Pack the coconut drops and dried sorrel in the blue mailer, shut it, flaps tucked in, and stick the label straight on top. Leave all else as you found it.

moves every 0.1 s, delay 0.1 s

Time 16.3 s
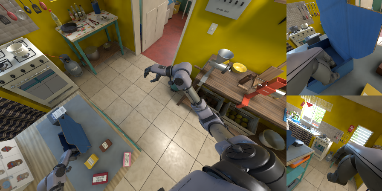C562 R512627351456590507425459552036t515522624i523572625m505573625r487573622l466573609e596635281 L381711243529594516549500413004t515465624i521445625m505446625r489448621l471449610e430641156

Lt500495499i500504499m500501500
Lt500501500i500499500m500499500r500499500
Ll500499500
Li500499500m500499500r500498500l500498500
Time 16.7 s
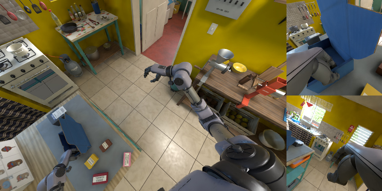C562 R512627351456590507425459552036t515522624i523572625m505573625r487573622l466573609e596635281 L381711243529594516549500413007t515467624i521444626m505446625r489448621l471449610e430641157

Lt500500499i500499500m500499500
Lt500502500i500497500m500497500r500497500l499496500
Lt500506500i501492500m500491500r499492500l499497499
Lt500509500i501490499m500488500r499492500l497487500
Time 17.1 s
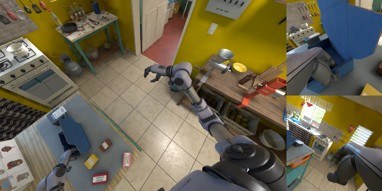C562 R512627351456590507425459552036t515522624i523572625m505573625r487573622l466573609e596635281 L381711243529594516549500413011t515468624i521441626m505443625r488445621l470446609e430641157

Lt500510500i501489500m500488500r499489500l497484500
Lt500511500i501489500m500488500r499487501l497486501
Lt500511500i501489500m500489500r499486501l497486500
Lt500511500i501489500m500489500r499486500l498488500
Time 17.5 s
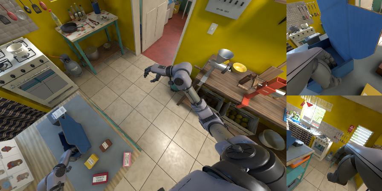C562 R512627351456590507425459552036t515522624i523572625m505573625r487573622l466573609e596635281 L381711243529594516549500413039t515481624i523427626m505427625r487430621l467429610e430641157

Lt500511500i501489500m500489500r499488500l498490500
Lt500511500i501489500m500489500r499488500l498489500
Lt500511500i501490500m500489500r499488500l498490499
Lt500508500i501492500m500492500r499491500
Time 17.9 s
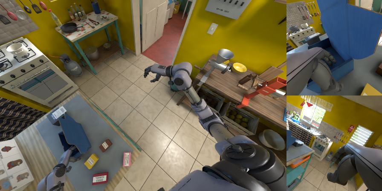C562 R512627351456590507425459552036t515522624i523572625m505573625r487573622l466573609e596635281 L381711243529594516549500413067t515495624i524413626m505413625r486413622l464414610e430641157

Lt500504500m500495500l499496498
Lt500501500
hold
hold
hold
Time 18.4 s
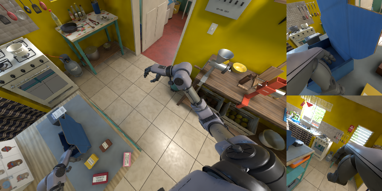C562 R512627351456590507425459552036t515522624i523572625m505573625r487573622l466573609e596635281 L381711243529594516549500413079t515500624i525407626m505407625r485407622l463411609e430641157

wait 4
R499500500 L500499500
R492499501499501499500 L500493500
R482498501498501498500 L500486499
R469497502497502495500 L499480500
R460497503496503492500 L500477500
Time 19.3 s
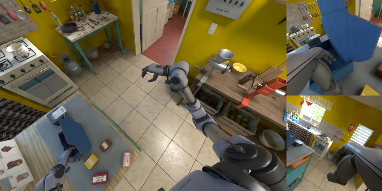C562 R507626352458591506425462554036t515522624i523572625m505573625r487573622l466573609e588638282 L381707242529594516549500413079t515500624i525407626m505407625r485407622l463411609e430641155

R453495503495503490500 L500471499
R451495503493503489500 L504468495500501500500
R449494503493504488500 L518482484500505501500
R449494503493504486500 L532500472500509501500
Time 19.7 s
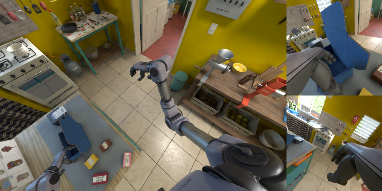C562 R488625353471596498423478560036t515522624i523572625m505573625r487573622l466573609e547639284 L382695241528595516548500412079t515500624i525407626m505406625r485407622l463411609e426635148

R454495502493503487500 L539511466500510501500
R457495502494503488500 L540512465499510502500
R467497501497502491500 L539512465499510503500
R478498501499501494500 L539512465500511502500
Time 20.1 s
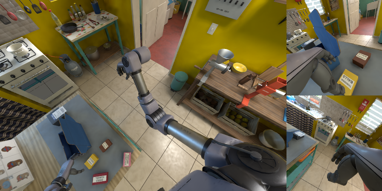C562 R469623354488599489424498565036t515522624i523572625m505573625r487573622l466573609e519624284 L398699226527596511535501406079t515500624i525407626m505406625r485407622l463411609e428627132

R490499501 L539513465500511502500
L537512467499510502500
R501501500500500500500 L537511468499509502500
L533510470499509502500
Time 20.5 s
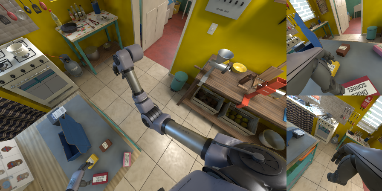C562 R466622354492599489424501565036t515522624i523572625m505573625r487573622l466573609e514619284 L414704211524597506520501402079t515500624i525407626m505406625r485407622l463411609e434619121

R500500500 L525508477499507501500
L517505485500504500500
L509502493500502500500
hold
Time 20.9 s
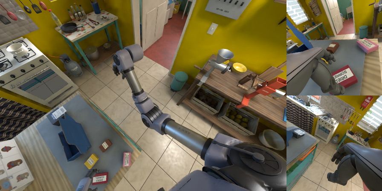C562 R466622354492599489424501565036t515522624i523572625m505573625r487573622l466573609e514619284 L424707202523597504512501401079t515500624i525407626m505406625r485407622l463411609e439615115

hold
hold
L500508500
L501516499
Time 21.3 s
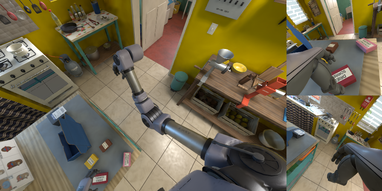C562 R466622354492599489424501565036t515522624i523572625m505573625r487573622l466573609e514619284 L424708202523597503511501401079t515500624i525407626m505406625r485407622l463411609e440615114

L502521499
L501523499
L500521500
L500517501
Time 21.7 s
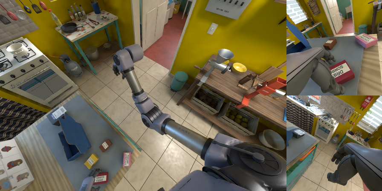C562 R466622354492599489424501565036t515522624i523572625m505573625r487573622l466573609e514619284 L425717202523597504511501401079t515500624i525407626m505406625r485407622l463411609e445622118

L500509500
hold
hold
Lt500498500i500501500m500502500r500502500l500501500
Lt500494500i500504500m500505500r500505500l501504500
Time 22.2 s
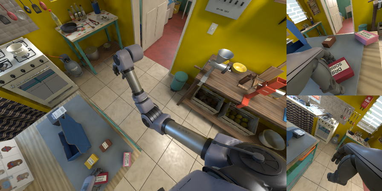C562 R466622354492599489424501565036t515522624i523572625m505573625r487573622l466573609e514619284 L425720202523597503511501401079t515500624i525407626m505406625r485407622l463411609e448626120

Lm500505500l501504500
Lt500494500i500504500m500505500r500505500l500501499
Lt500495500i500504500m500505500r500505500l500499499
Lt500495500i500504500m500505500r500505500l499497498
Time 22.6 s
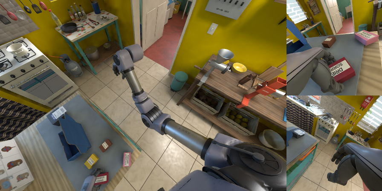C562 R466622354492599489424501565036t515522624i523572625m505573625r487573622l466573609e514619284 L425720202523597503511501401068t515494624i524411626m505412625r486412622l465419611e448626120

Lt500495500i500504500m500505500r500505500l499497498
Lt499500500i500505500m500505500r500505500l499495498
Lt500501500i500505500m500505500r500505500l498492498
Li500505500m500505500r500505500
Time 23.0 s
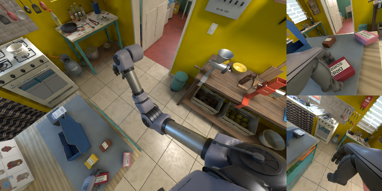C562 R466622354492599489424501565036t515522624i523572625m505573625r487573622l466573609e514619284 L425720202523597503511501401058t515490624i524416626m505418625r486418622l465419611e448626120

Li500505500m500505500r500505500
Li500505500m500499500r500505500
Lt500497500i500501500m500501500
Lt500492500i500501500
